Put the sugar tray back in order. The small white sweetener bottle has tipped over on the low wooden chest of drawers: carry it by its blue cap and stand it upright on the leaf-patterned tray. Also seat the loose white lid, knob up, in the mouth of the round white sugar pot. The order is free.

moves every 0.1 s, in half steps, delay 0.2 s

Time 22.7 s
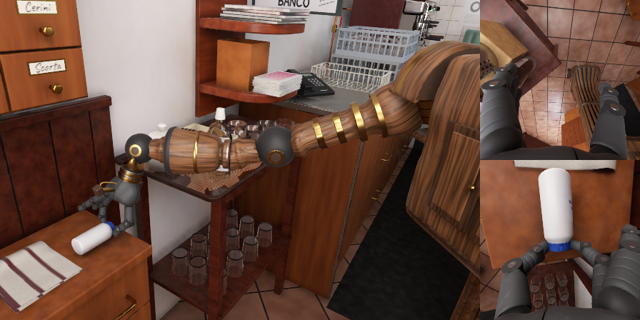C525 R420644446464592483418478553028t500476644i523594637m500521646r477591638e526581446 L546578263500600500480500598126t500576645i523426647m500426647r477426647e618474252

Ri500494504
R502496500i500493504r500495502
Ri500493504r500495503
Ri500497502r500494503
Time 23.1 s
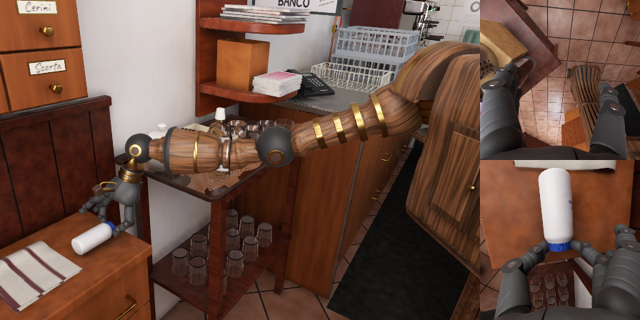C525 R420644446464592483418478553028t500476644i523587641m500521646r477585642e526581446 L546578263500600500480500598126t500576645i523426647m500426647r477426647e618474252

R500500500i500497501
R500494500
R500470500i500499500
R500448500502500500500i500498501r500499500
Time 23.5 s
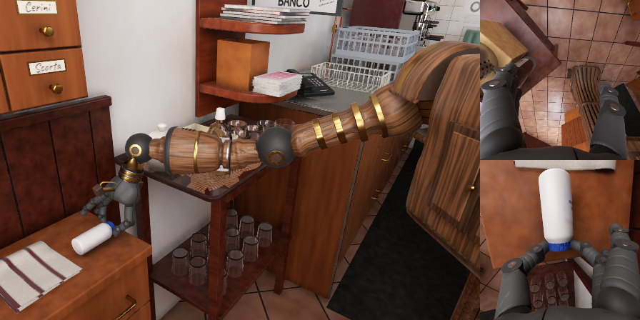C525 R421644446464592483418478553028t500476644i523582644m500521646r477579645e526581446 L546578263500600500480500598126t500576645i523426647m500426647r477426647e618474252

R500442498518494496500
R499446496535490494500
R498450492547488491500
R500456492551488490500
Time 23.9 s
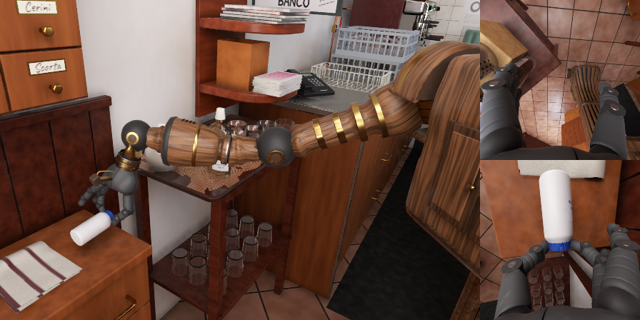C525 R420634446466594490416475548028t500476644i523579645m500521646r477577645e526581446 L546578263500600500480500598126t500576645i523426647m500426647r477426647e618474252

R502458493553486491500
R505462495555486491500
R505462497555486489500
R509460496555486489500
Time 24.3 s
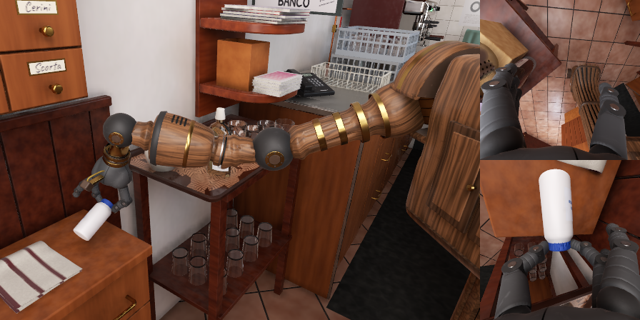C525 R421625446472593524410466528028t500476644i523578645m500521646r477578645e523578435 L546578263500600500480500598126t500576645i523426647m500426647r477426647e618474252

R512460497555486489500
R516462500554486487500
R520460506554486485500
R525458510554488485500
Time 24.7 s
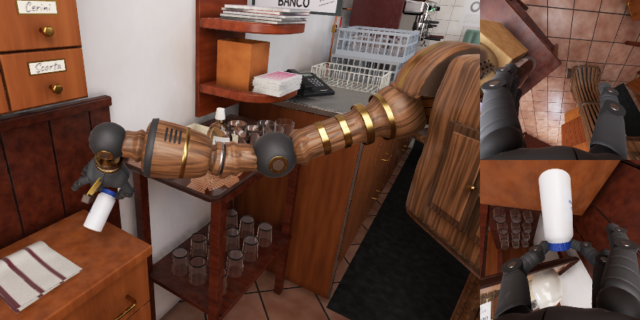C525 R423616446475579556406467505028t500476644i523578645m500521646r477578645e522576424 L546578263500600500480500598126t500576645i523426647m500426647r477426647e618474252

R532452515554488485500
R542446523552490484500
R553440535545492483500
R564434544539494484500
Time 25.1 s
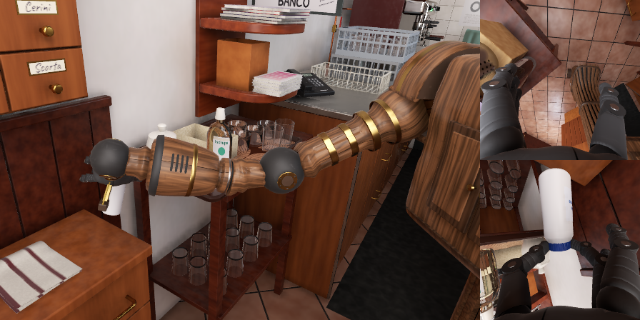C525 R429606449476554581403480484028t500476644i523578645m500521646r477578645e526582418 L546578263500600500480500598126t500576645i523426647m500426647r477426647e618474252

R572436551526496488500
R577442554514496490500
R580452559509494494500
R583464564505494495500
